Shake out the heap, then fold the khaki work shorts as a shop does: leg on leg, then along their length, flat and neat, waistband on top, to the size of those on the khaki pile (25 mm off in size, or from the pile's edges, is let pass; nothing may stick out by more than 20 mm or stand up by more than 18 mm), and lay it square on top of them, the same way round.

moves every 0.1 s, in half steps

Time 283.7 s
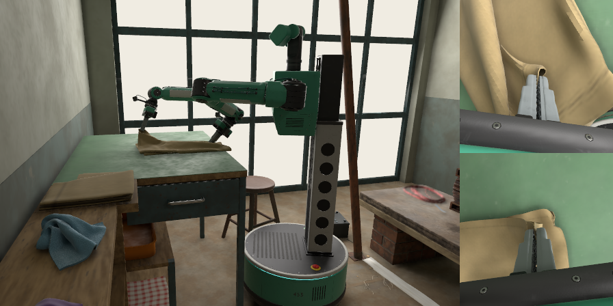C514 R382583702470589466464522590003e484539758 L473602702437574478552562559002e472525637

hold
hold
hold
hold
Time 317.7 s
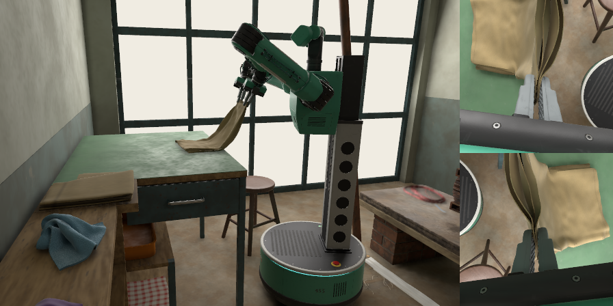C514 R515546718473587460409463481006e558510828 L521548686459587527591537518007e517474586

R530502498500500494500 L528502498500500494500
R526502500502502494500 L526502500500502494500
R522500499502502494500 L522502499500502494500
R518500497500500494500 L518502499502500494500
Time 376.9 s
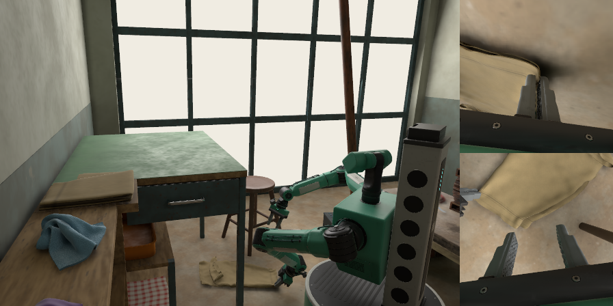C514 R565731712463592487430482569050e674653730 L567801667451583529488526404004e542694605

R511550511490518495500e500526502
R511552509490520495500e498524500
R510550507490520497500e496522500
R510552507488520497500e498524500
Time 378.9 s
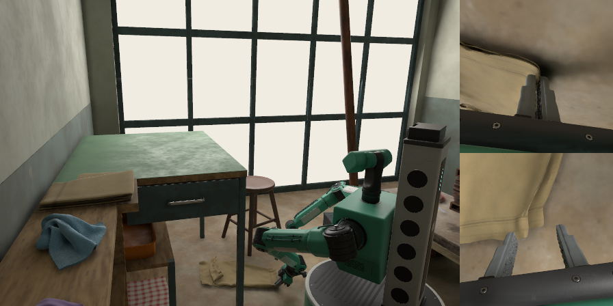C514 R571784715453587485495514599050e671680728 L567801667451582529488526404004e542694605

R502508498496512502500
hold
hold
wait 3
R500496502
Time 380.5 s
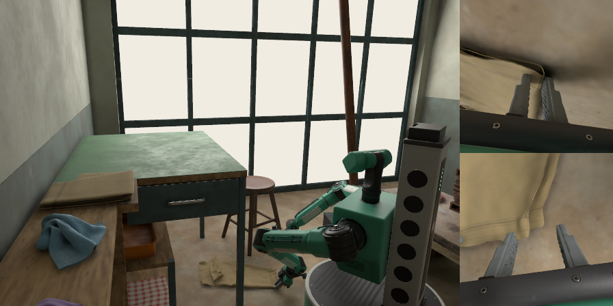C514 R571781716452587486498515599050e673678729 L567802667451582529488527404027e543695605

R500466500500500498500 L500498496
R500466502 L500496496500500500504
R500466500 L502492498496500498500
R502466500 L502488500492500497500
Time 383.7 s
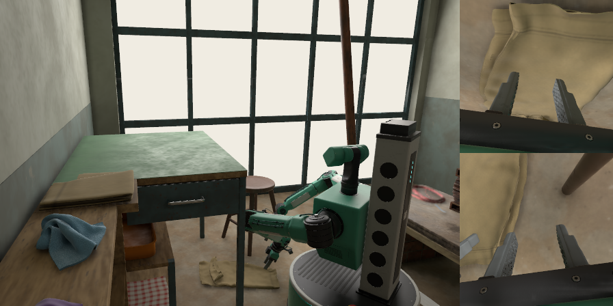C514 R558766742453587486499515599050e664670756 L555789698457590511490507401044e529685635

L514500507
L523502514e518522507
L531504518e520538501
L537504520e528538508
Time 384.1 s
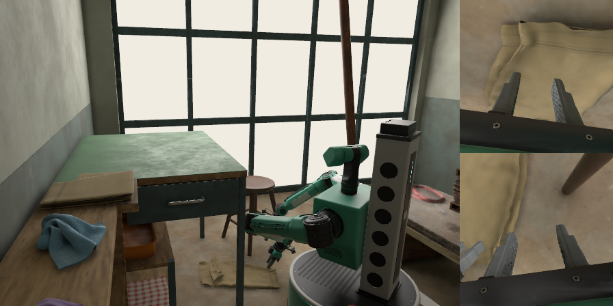C514 R558766742453587486499515599050e664670756 L560789701457590510490507401040e532689636

L538504525e535526516
L538504525e535530514
L535504520e530536506
L525504514e524530504
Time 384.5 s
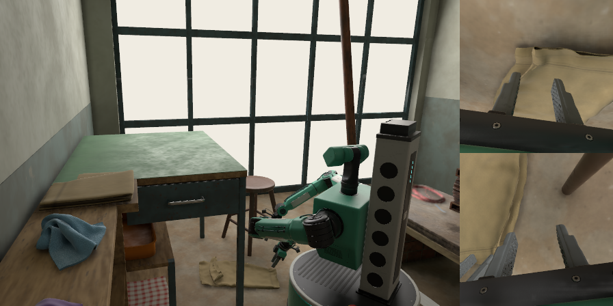C514 R558766742453587486499515599050e664670756 L568791706457590510490507401040e539695638

L517500509500500500500
L510498505
hold
hold
hold
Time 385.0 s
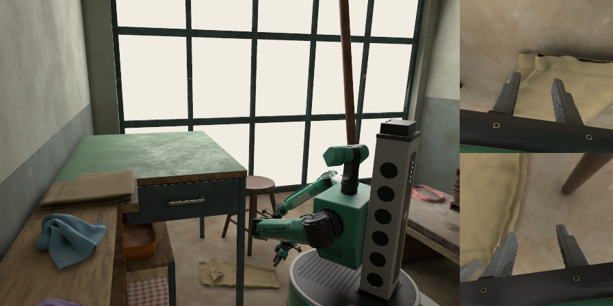C514 R558766742453587486499515599050e664670756 L569791706457590510490506401040e541697639

L492510497
L486522493
L485532491
L487534491500500502500
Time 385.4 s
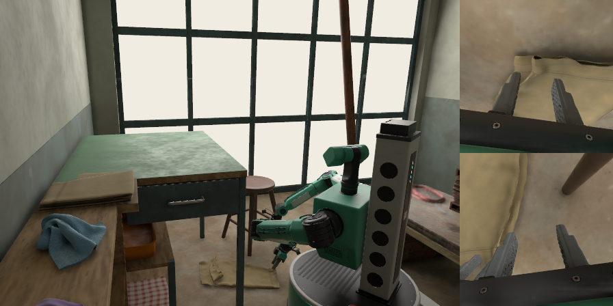C514 R558766742453587486499515599050e664670756 L567795705457590510490506401040e541699637

L490532493
L498524498
L500520500
L500518500
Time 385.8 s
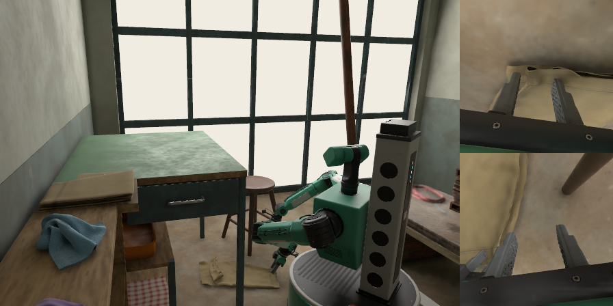C514 R558766742453587486499515599050e664670756 L566801705456589510490506401040e543703637

L500514500
L500508500502500500494
L500502498
L500500494500500498494
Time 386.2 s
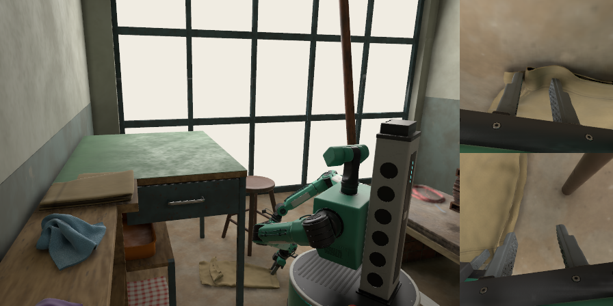C514 R558766742453587486499515599050e664670756 L566803704456589510490506401034e544704637

L498500494
L498500494500500500494
L498500494
L498500494502498500495
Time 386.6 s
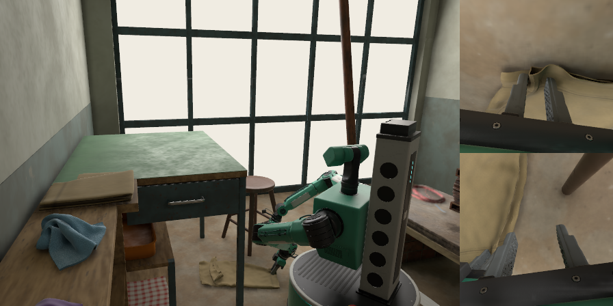C514 R558766742453587486499515599050e664670756 L566804703456589510490506401022e543704636

L499500492
L499498492500500500494
L498500494
L498500494500500500496
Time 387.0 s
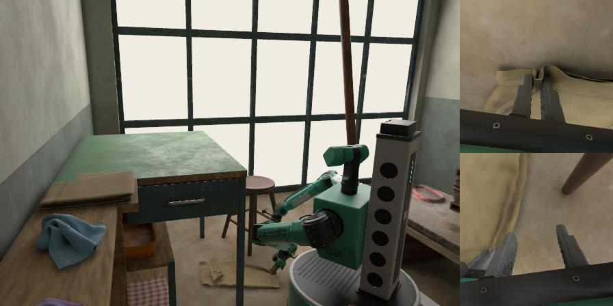C514 R558766742453587486499515599050e664670756 L566804702456589510491506401011e542704636

L500500494
L499498492500500500495
L499500492500500500495
L498500494
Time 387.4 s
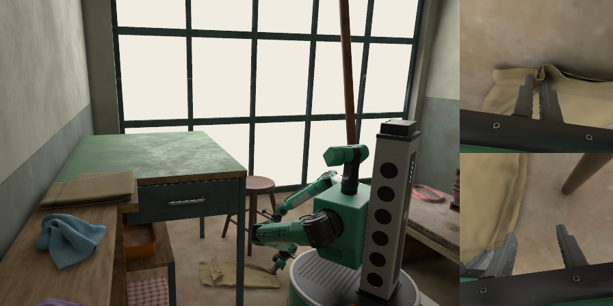C514 R558766742453587486499515599050e664670756 L566804701456589510491507401009e541703635

L500500496
hold
hold
L498496496500500502500
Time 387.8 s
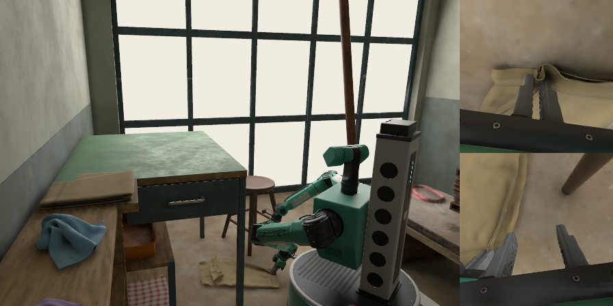C514 R558766742453587486499515599050e664670756 L566803700456589510491507401009e541703635

L498490494498498504500
L498482494498498504500
L501474492500498504500
L499466490500498504500
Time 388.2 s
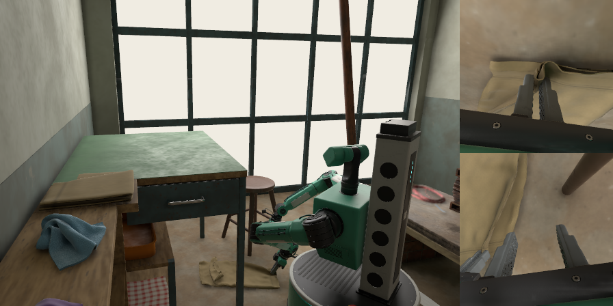C514 R558766742453587486499515599050e664670756 L565800699453588509492506400009e540702635

L499462490498498504500
L499458488498498504500
L501458486500498506500
L501458484500496506500
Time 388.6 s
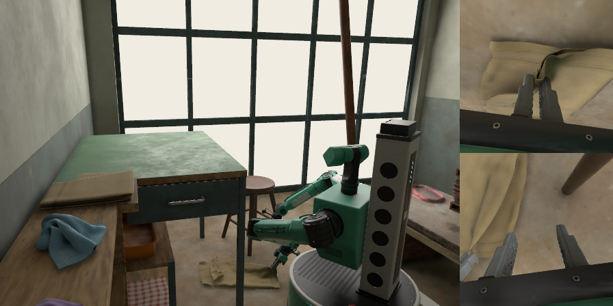C514 R558766742453587486499515599050e664670756 L565791696450586507493504400008e537697636

L501460484498496504500
L499460484498498504500
L499462480498498506500
L502460476500498506500
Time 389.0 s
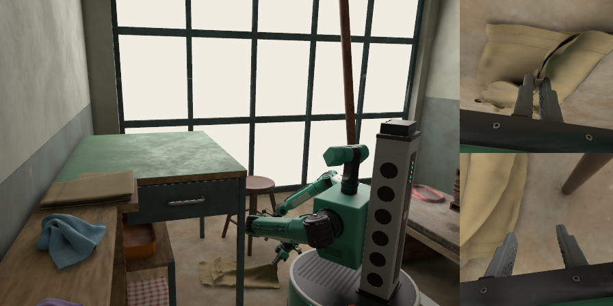C514 R558766742453587486499515599050e664670756 L565783692447585505495503400008e534692636

L502458474500496506500
L502456472498496506500
L504458470498496506500
L504460470500498506500
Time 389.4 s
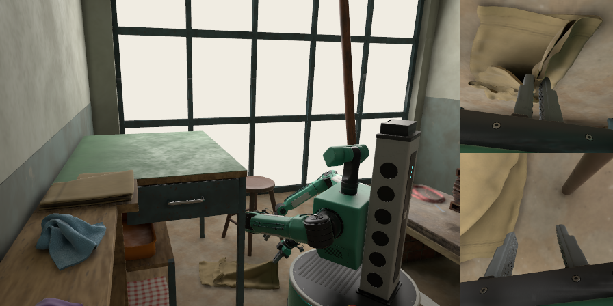C514 R558766742453587486499515599050e664670756 L566775686444583503497502400008e531687636

L504464470499498508500
L504468466498496506500e492494495
L506470462498496506500
L507472460
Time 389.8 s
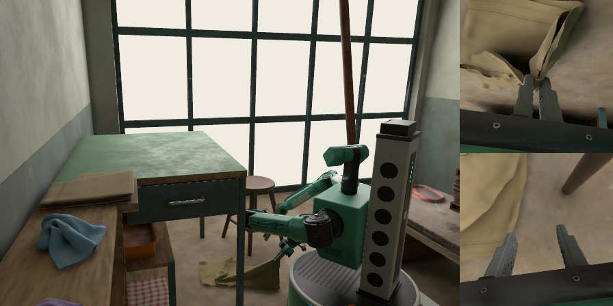C514 R558766742453587486499515599050e664670756 L567768679440580501499501400008e529685635

L509472460500498506500
L506474462498496506500
L506478464498496506500
L506484472498498506500
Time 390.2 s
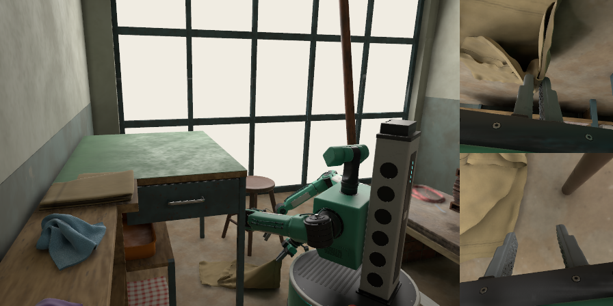C514 R558766742453587486499515599050e664670756 L569763671437578499501500400008e527683634

L505488480500498506500e503486508
Le507486511
hold
hold
hold
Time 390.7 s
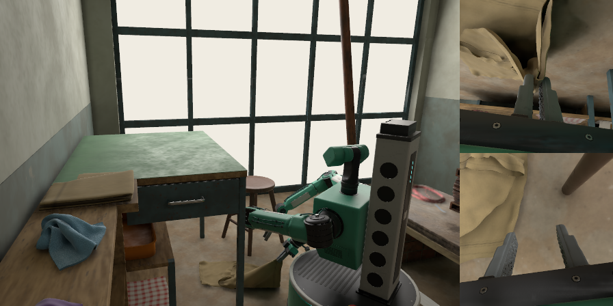C514 R558766742453587486499515599050e664670756 L569762670436577499502500400008e528681635

hold
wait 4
R502502494502502498496
R505508488504502496500
R508516476506502496500
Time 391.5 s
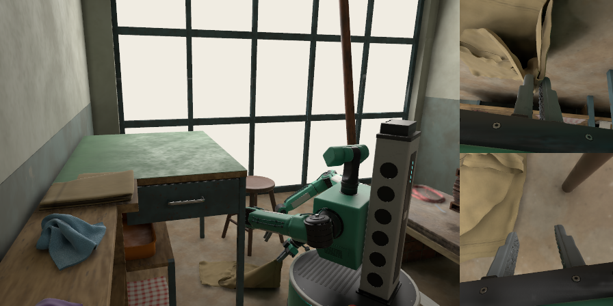C514 R559768740454588488500513599046e663670756 L569762670436577499502500400008e528681635

R510522469506502494500
R512528463506502494500
R513530461506502494500
R512530463506502496500
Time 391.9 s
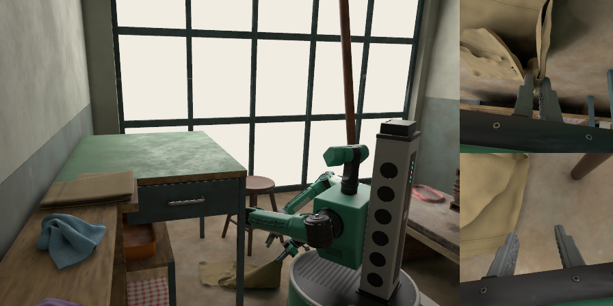C514 R561774733458590493503509600046e660671755 L569762670436577499502500400008e528681635

R512528463506502496500e480520495
R510528467e484520495
R510528469e488522495
R510530469
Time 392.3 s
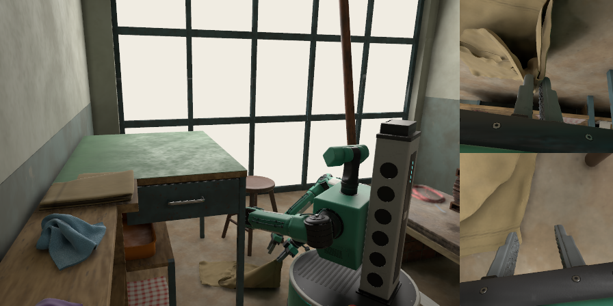C514 R563781726459591496504506600046e657676754 L569762670436577499502500400008e528681635

R508530466
R508530468
R508530470
R508526472
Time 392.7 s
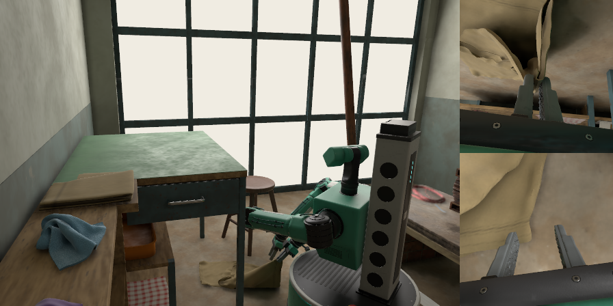C514 R565787719459591496504506600046e656682753 L569762670436577499502500400008e528681635

R506522476
R505516484
R503510490
hold
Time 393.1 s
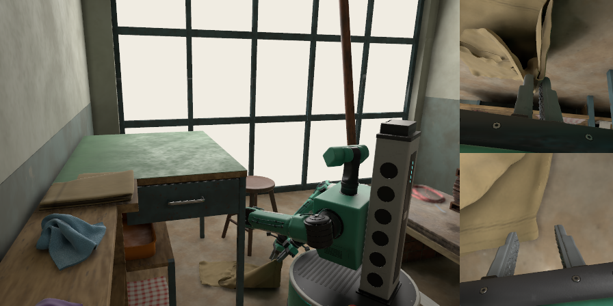C514 R565791716459591496504506600046e656686752 L569762670436577499502500400008e528681635

R500500498
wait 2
R498504498502500498496
R498512496502500496500
R497520492502500496500
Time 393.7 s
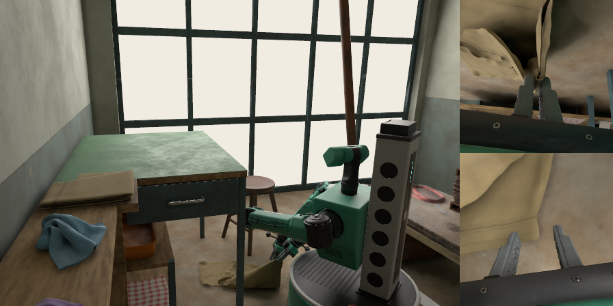C514 R565792716460592497504505600042e655687751 L569762670436577499502500400008e528681635

R495526492502500496500e473514490
R495526492504500496500
R494524494504500496500
R498520496
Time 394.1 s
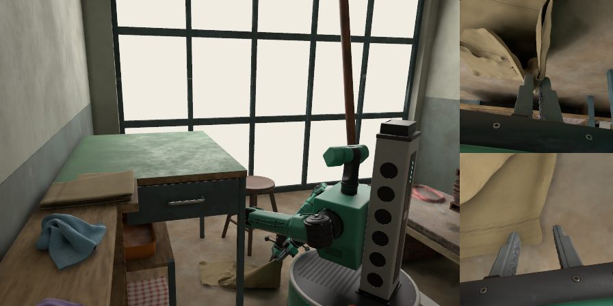C514 R564798714462593499504503600042e650690750 L569762670436577499502500400008e528681635

R500514498
R500512498
R500510498
R500510498
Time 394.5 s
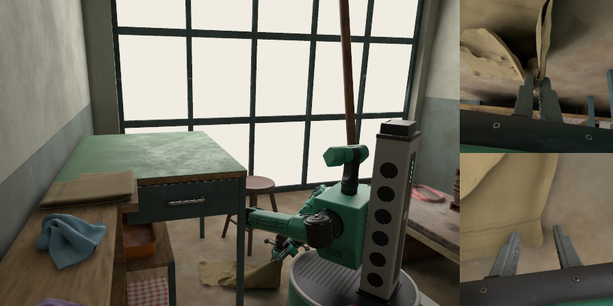C514 R564801714463593499504503600042e649693749 L569762670436577499502500400008e528681635

R500508500
R500504500
R500502500
hold
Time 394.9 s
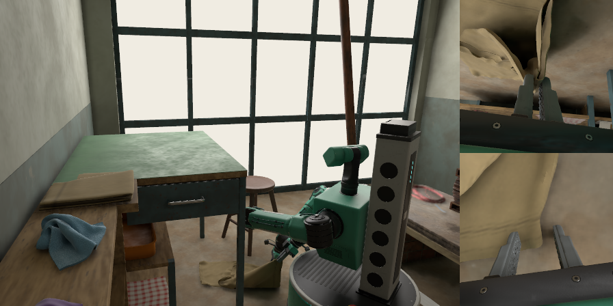C514 R564803714463593499504503600042e649694748 L569762670436577499502500400008e528681635

hold
hold
R500500500
R500502500500498500500
R500504500
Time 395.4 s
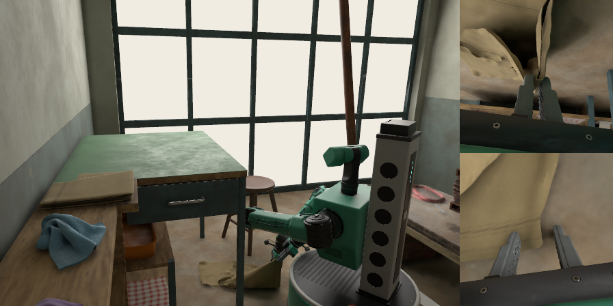C514 R564803714463593498503503600042e649694748 L569762670436577499502500400008e528681635

R500504500500500500492
R500504496
R500504496502500500491
R500504494
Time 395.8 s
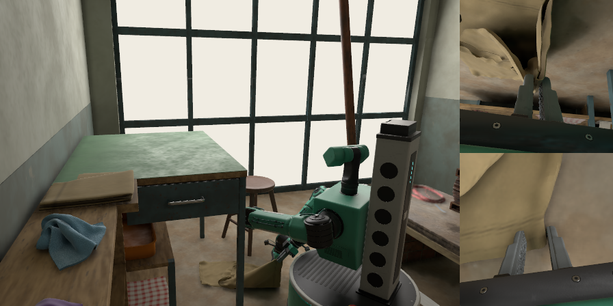C514 R564803713462593498503504600027e649694748 L569762670436577499502500400008e528681635

R500504494502500500490
R501504492
R500504494500500498493
R501504492
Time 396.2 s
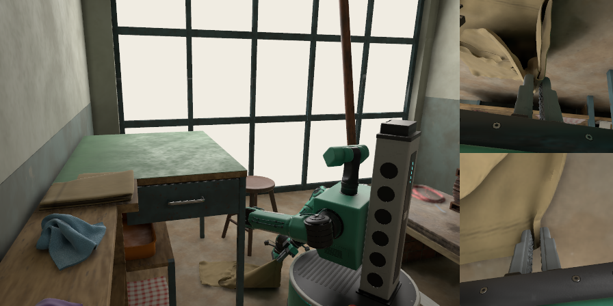C514 R564803711463593498503504600010e649695748 L569762670436577499502500400008e528681635

R500506494502500500495
R501506492502500500495
R500506494
hold
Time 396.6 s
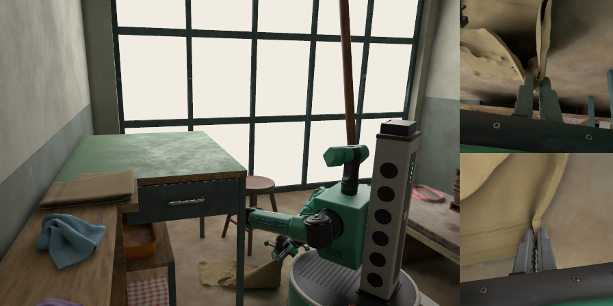C514 R563803711463593499503503600004e649695747 L569762670436577499502500400008e528681635

hold
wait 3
R502498498 L502496500
R502490502 L506494502
R499476512 L512490507
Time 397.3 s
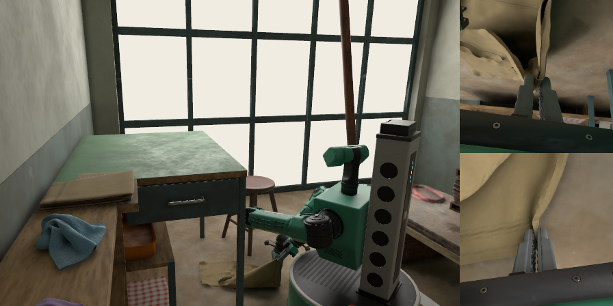C514 R564802711463593498503503600004e649695748 L570762670436577499502500400008e529681636

R497462518e501466512 L515488509
R497454522 L517486511
R498452524 L519486513
R500452526 L521488513
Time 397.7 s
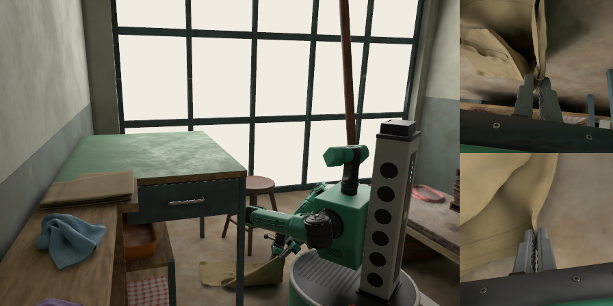C514 R563793716463593498503503600004e650687750 L574759673436577499502500400008e531680638

R500454524498500500500 L521488513
R502458524 L519490515500502498500
R502460524498500502500 L521492517502504498500
R504460528 L521494517502506498500
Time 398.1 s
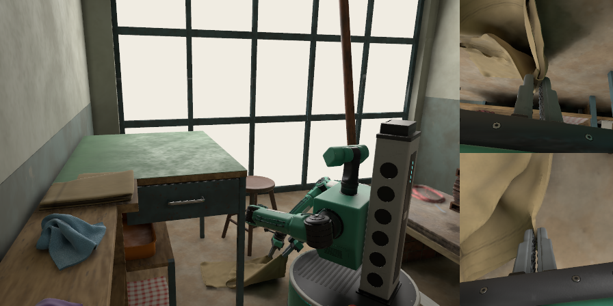C514 R564784721462592497503505600004e654680753 L578758676437577500500501400008e535680641

R506460530498500502500e519466509 L523494520502506498500
R510458531e521464509 L525492522502506496500
R510456531498500502500e524468508 L527492522502506496500
R512460531498500502500e528468508 L525494522502504496500
